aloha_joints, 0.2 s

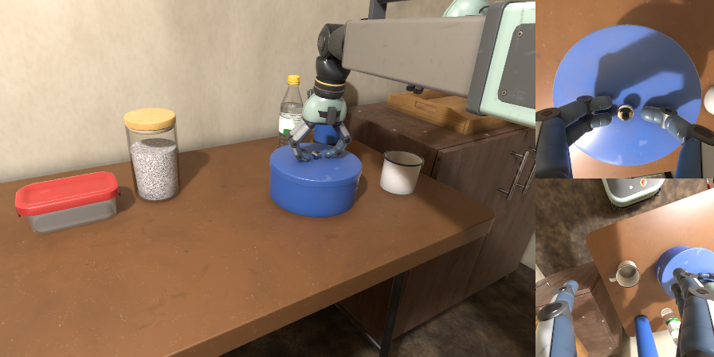R joints 6 102 143 0 -102 -81, 597 -224 266, 0 0 -100, 25 97 0, 126, tips 0 -75 146, 12 74 147, -12 74 147. L joints -17 85 265 -2 -78 90, 732 -27 90, 12 0 -99, -29 -96 -3, 35, tips 0 29 129, 12 -23 131, -12 -23 130. Torso joints 624. Camera 163 433 412, 76 -46 -46, -50 -87 4
[-0.292, 1.482, 0.265, -0.033, -1.366, 1.576, 0.28, 0.000, 0.029, 0.129, 0.012, -0.023, 0.131, -0.012, -0.023, 0.130, 0.098, 1.780, 0.143, 0.000, -1.783, -1.412, 1.00, 0.000, -0.075, 0.146, 0.012, 0.074, 0.147, -0.012, 0.074, 0.147, 0.624]

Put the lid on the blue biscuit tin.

[-0.289, 1.518, 0.261, -0.033, -1.403, 1.572, 0.24, 0.000, 0.023, 0.129, 0.012, -0.021, 0.130, -0.012, -0.023, 0.131, 0.098, 1.780, 0.142, 0.000, -1.783, -1.412, 1.00, 0.000, -0.075, 0.146, 0.012, 0.074, 0.147, -0.012, 0.074, 0.147, 0.624]
